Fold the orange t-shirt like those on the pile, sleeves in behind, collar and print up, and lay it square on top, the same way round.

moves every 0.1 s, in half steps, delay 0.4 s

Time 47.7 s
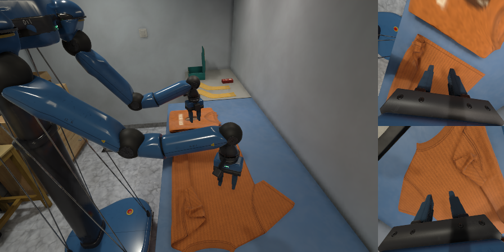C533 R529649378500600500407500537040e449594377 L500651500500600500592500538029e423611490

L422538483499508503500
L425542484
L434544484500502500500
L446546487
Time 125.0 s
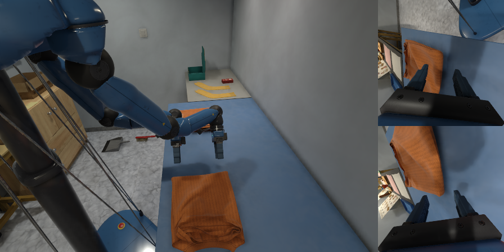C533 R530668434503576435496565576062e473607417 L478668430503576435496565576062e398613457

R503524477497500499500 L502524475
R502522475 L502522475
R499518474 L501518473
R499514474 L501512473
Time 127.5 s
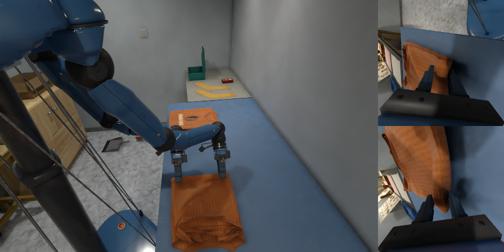C533 R531679415503573432497568573036e470613406 L479679411503574432497568574035e401611451

R500506504 L500506504
R499504507500500500495 L499504507
R499504507500500500495 L499504507
R499506507 L499506507
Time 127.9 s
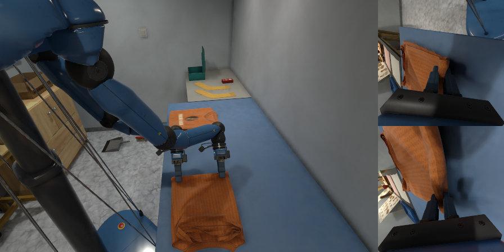C533 R531681416503573432497568573011e471612408 L479681412503574432497568574010e402611451

R501506506 L501506506
R501506506 L499506507
R501508506 L499506507
R501508506 L499508507
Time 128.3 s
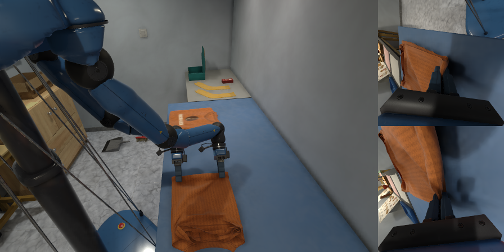C533 R531682417503573432497568573009e472611409 L479681413503574432497568573009e402611452

R501506506502500499500
hold
hold
R500504500
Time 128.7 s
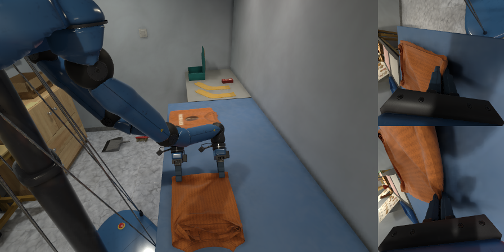C533 R531683419503573432497569573009e473609411 L479682415503573432497568573009e403610452

hold
hold
hold
hold
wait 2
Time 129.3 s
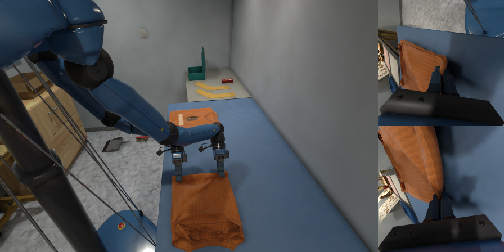C533 R531683419504573432497568573009e473609411 L479683415503573432497568573009e403610453

R501500506504500500500 L499498507504500500500
R499494513507500501500 L498494514507500501500
R498490516509500500500 L497490519509500500500
R498486516511500500500 L499486518509502500500
R499484518511500500500 L499484518509502500500
R499484518510500502500 L497484519511500500500
R500482520510502502500 L498484521512500501500
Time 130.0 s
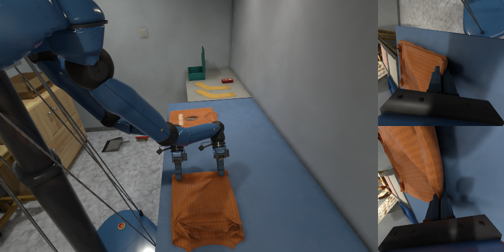C533 R531682421503575434497566575009e473610411 L479682417503575434496566575009e402611453

R501480522511502500500 L499482522512502501500
R500478524513500499500 L501478526512502501500
R498478525513500501500 L499478527513500501500
R499476527516502502500 L498474529515500500500
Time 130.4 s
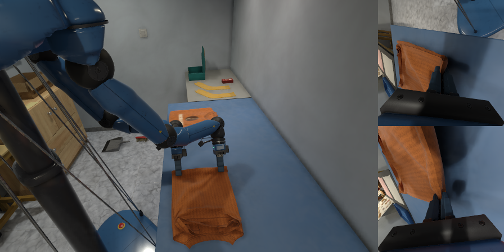C533 R531678426503580441497559580008e471611409 L479678422503581441497559581009e399612453

R500472529516502502500 L497474532515502500500
R499470531516500502500 L499472536516502502500
R499468536518500501500 L499470538518502501500
R499466538520502500500 L501466541518502501500
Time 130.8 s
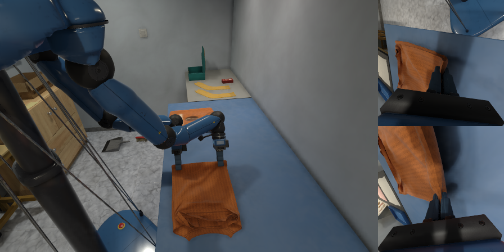C533 R531673431502586449498551586008e470612408 L479673428502586449497551586009e398613453

R500464539520502500500 L500464544521502502500
R501462541522502499500 L499462547522502501500
R502458543524504500500 L500460548524504500500
R502456543526504499500 L501458552526506499500
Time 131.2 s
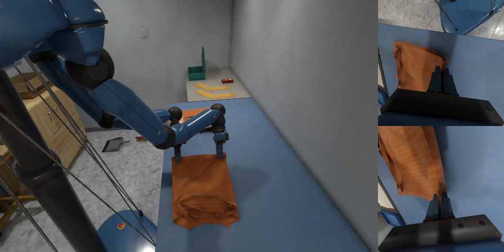C533 R530667438502591460498540591008e470612408 L479667435502591459498541591009e398613454

R503454545526506499500 L502456554526506499500
R502454548526506499500 L501454556526504499500
R502452548528506498500 L502454558526504499500
R502454548528504498500 L503454560528506498500
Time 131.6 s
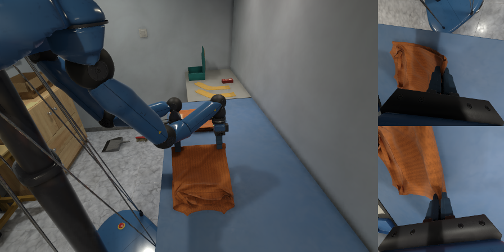C533 R531658447501597476500524597008e470611409 L479659446501597475500525597009e399613454

R503454547526504499500 L504454557528506498500
R504454544526506499500 L504454557526506499500
R504454544526506499500 L504456557524506500500
R504456542523506498500 L505458555522506499500
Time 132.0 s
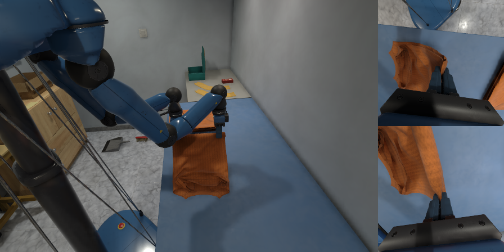C533 R531648457502600495504504600008e472611409 L480649458502600495504505600009e401611455

R505458540518508496500 L507458554519506498500
R503460536516508497500 L506462552518508496500
R503462536516506497500 L504464549516508497500
R504464533516506497500 L504464544514506498500
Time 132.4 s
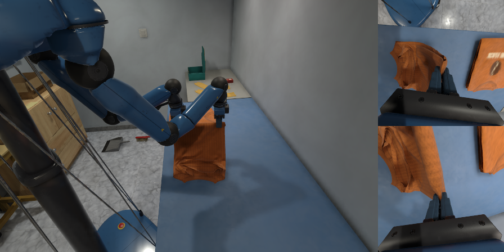C533 R532637468504599516509484598008e474609411 L481638473503599515509485598009e405609456

R503466531514506498500 L506466543514506498500
R503470527514506496500 L507470541514506496500
R504472524514506496500 L506472537512506497500
R502474523513506499500 L504474533513504499500
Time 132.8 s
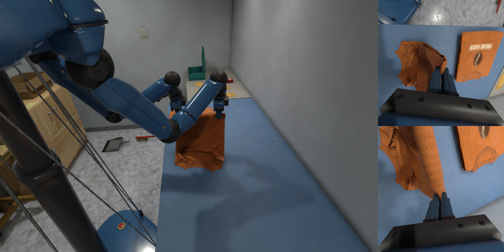C533 R533630475507596526513474596008e475608412 L482631482506597525513474596009e406608457

R504474523511506500500 L503476531513504499500
R503476521510504498500 L504478529510504498500
R501478517510504498500 L503480527508504499500
R500482515508504499500 L502482523508504499500
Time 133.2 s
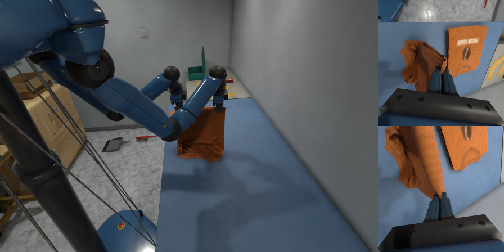C533 R534623482510593536517463591008e476606414 L484624492510593535517464592009e408606460

R503482516508504499500 L503482521508504499500
R502482514508502499500 L503482521508504499500
R501484513505502498500 L503484521508502499500
R501490508504502498500
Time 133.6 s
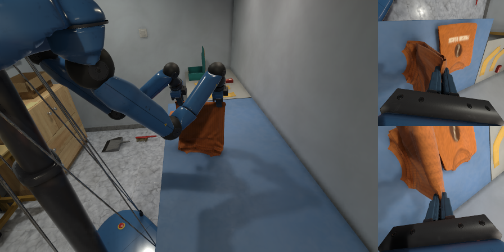C533 R535619486512590541519458588008e476606415 L484620497512591540519458589009e409606461

hold
L500498500
hold
hold
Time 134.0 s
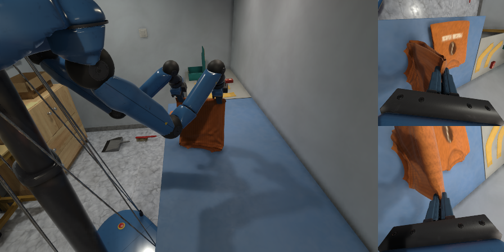C533 R535615489514588545520453586008e477605416 L485617502513588545521453586009e410605462

hold
hold
hold
hold
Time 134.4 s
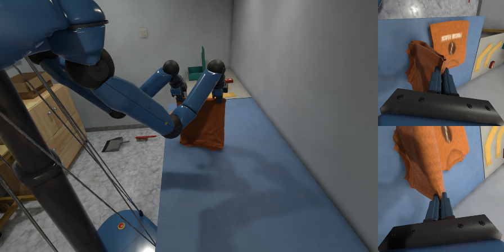C533 R535615489514588545520453586008e477605416 L485616502513588545521453586009e410605462

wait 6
R498496501 L498496501
R498486501e500488500 L498488501e498490501
R499472498e500472500 L499474498e498474501
R499458498e500460500 L499458498e500462500
R499450498e503456503 L499448498e503456501
R499448498e503456503 L498448501e503456501
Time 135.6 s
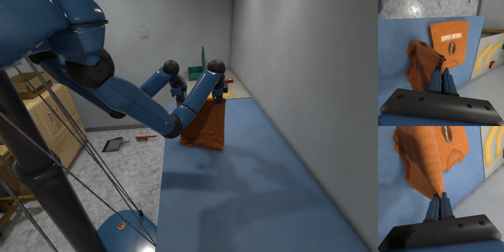C533 R535615489514588545520453586008e477605416 L485616502513588545521453586009e410605462

R500454500e501458502 L500454500e501458502
R500460500e500460500 L500458500e500460500
R498462501e500460500 L500462500e498462501
R497460499e500460500 L499460498e498462501
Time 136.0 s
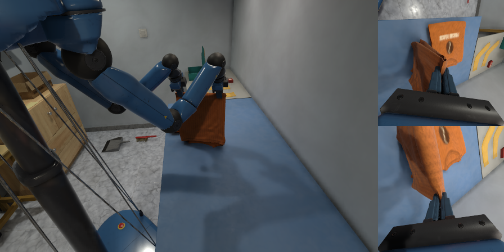C533 R535605489514588545520453586008e477595417 L485606502514588545521453586009e410595462

R499460498e500460500 L499460498e498462501
R499458498e500460500 L499458498e498460501
R500462500e499460498 L498462501e498462501
R500472500e497464497 L498472501e494466501
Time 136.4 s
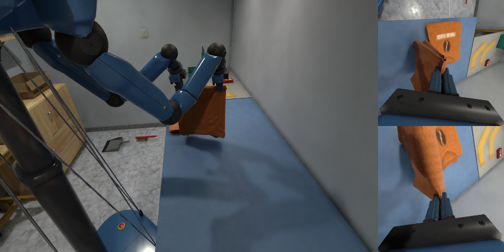C533 R535596489514588545520453586008e477586417 L485598502513588545521453586009e410586462

Re497480497 L500488500e494480501
hold
hold
R500496500
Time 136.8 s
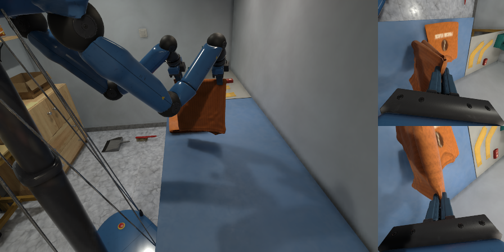C533 R535588489514588545520453586008e477577416 L485589502514588545521453586009e410578462

hold
hold
hold
hold
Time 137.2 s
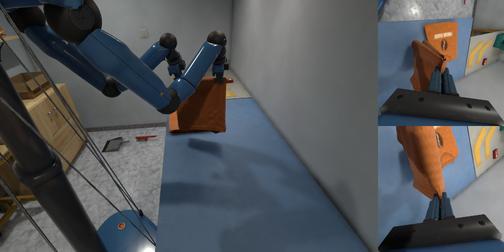C533 R535588489514588545520453586008e477577416 L485589502513588545521453586009e410577462

hold
hold
hold
hold
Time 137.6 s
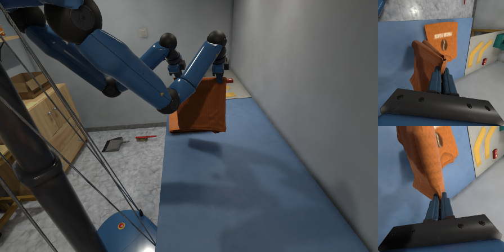C533 R535587489514588545520453586008e477577416 L485589502513588545521453586009e410577462

hold
hold
hold
hold
hold
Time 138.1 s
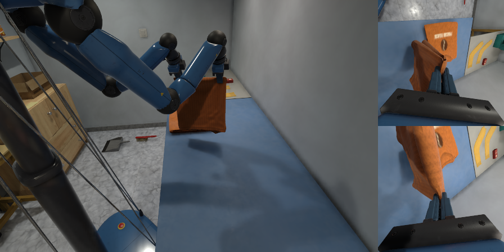C533 R535587489514588545520453586008e477577416 L485589502513588545521453586009e410577462

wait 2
B501503498
B502510493
B504517487
B506524482
B508531478
B509537473
B511543469
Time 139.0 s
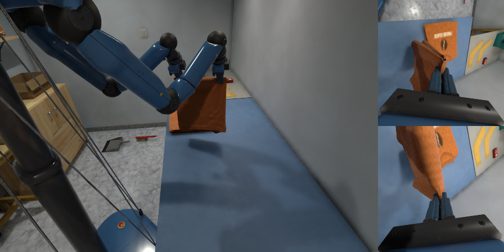C533 R535587488515588545522453586008e476577417 L486589502514588545522453586009e409577463

B513548465
B514552461
B515556457
B517561455
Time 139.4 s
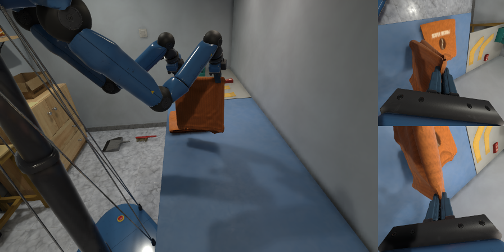C533 R533587490518588543528453584008e469577422 L484589507517588543528453584009e406577472

B518564453
B518566451
B519567450
B520569449
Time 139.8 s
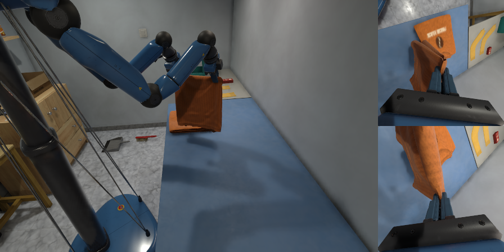C533 R530587491523588541538453580008e459577431 L484588514522588541538453580009e402577489

B519569448
B519568449
B519567450
B518565452
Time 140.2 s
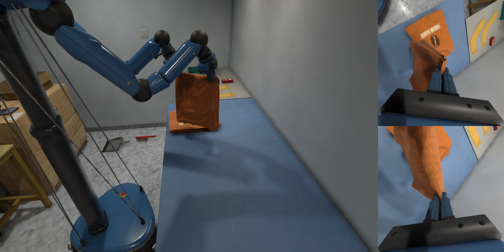C533 R526587495529588537549453573008e447577445 L484588525529588537550453573009e400577511

B517562453
B516559456
L501500497500502500500 B515555459
B514551462
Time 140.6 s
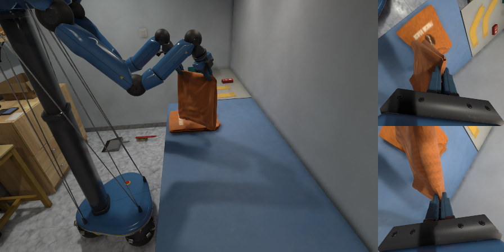C533 R523587498535588531561453564008e436577466 L487588535534588532562453563009e402577539

L499498498500500500500 B512546466
B510540471
B508534475
B507528479
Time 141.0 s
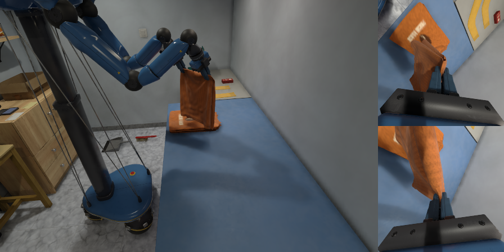C533 R521587501539588527568453556008e431577477 L490589542538588527569453556009e405577553

B505521484
B504514490
B502507495
hold
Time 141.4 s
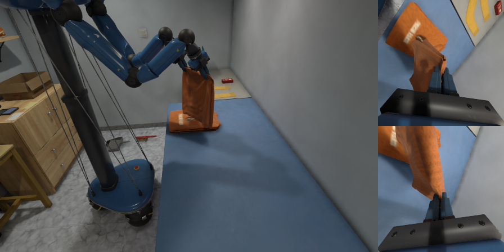C533 R520587504541588524573453550008e428577488 L492589547540589523573454550009e409577567

hold
hold
hold
hold
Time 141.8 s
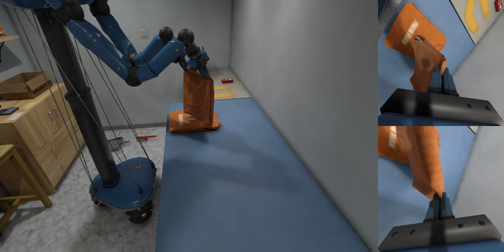C533 R520587504541588522574453548008e428577492 L493589548541589522575454548009e411577571

hold
hold
L499500498
hold
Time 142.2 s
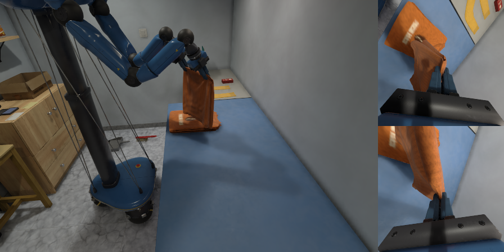C533 R520587503541588523574453548008e428577492 L493588548541588523575453548009e411577571

hold
hold
hold
hold
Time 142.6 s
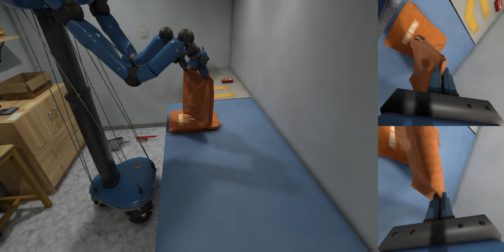C533 R520587504541588523574453548008e428577492 L493589548541589522575454548009e411577571

hold
hold
hold
hold
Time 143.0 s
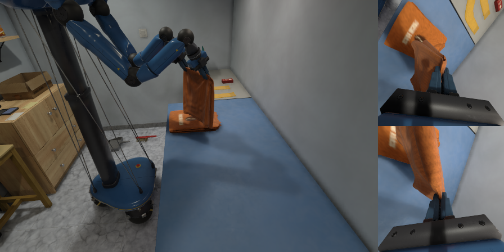C533 R520587504541588523574453548008e428577492 L493589548541589523575454548009e411577571

hold
hold
hold
hold
hold
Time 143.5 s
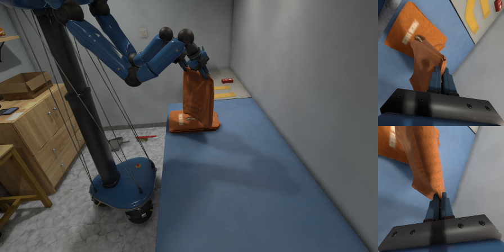C533 R520587504541588523574453548008e428577492 L493589548541589523575454548009e411577571

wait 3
R501498502 L503498503
R504498505500502500500 L507498506500502500500
R507500506501504497500 L510498508501502497500
R510500507 L513500509501504497500
R510500508501504497500 L516500510501504497500
R513498509501506497500 L521498512501504497500
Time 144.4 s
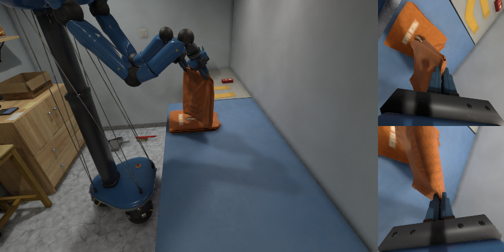C533 R520587504541588523574453548008e428577492 L494589548541589522575454548009e411577571

R518498511503506497500 L528498518503506497500
R523498516503508497500 L534498522502508495500
R526500519502510495500 L540500526502510495500
R530500522502510495500 L546500530502510495500
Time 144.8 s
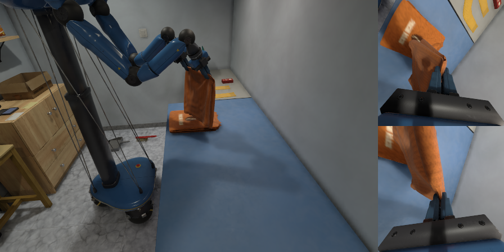C533 R522587505543587522574452546008e428577493 L496589550543588522575452546009e412577572

R535498524504512494500 L552498533503510492500
R538498527503512492500 L558498535503512492500
R539500528503512492500 L560500536503514492500
R540498530505514491500 L564498539505514491500
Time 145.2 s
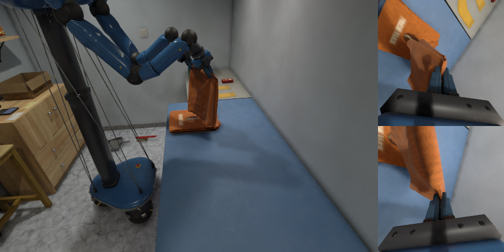C533 R527587509547586521576449541008e430575494 L504589554546586521576449541009e414576575

R543498531504516489500 L566498540504514489500
R543498533504516489500 L569498541502514490500
R543498533505514491500 L569498541503514492500
R543498531505514491500 L568498539505514491500
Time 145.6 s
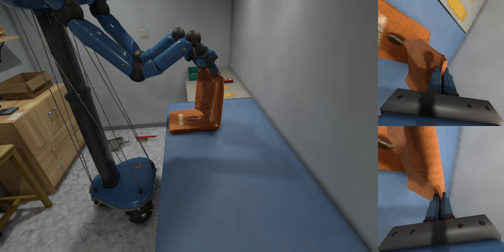C533 R536588514552583518576445533008e433573498 L517589562552583518577445533009e419574578

R541498532503514492500 L565498537504514489500
R537498529503514492500 L561498534502514490500
R535498528503512492500 L555498530503514492500
R531498525503510492500 L550498528503512492500
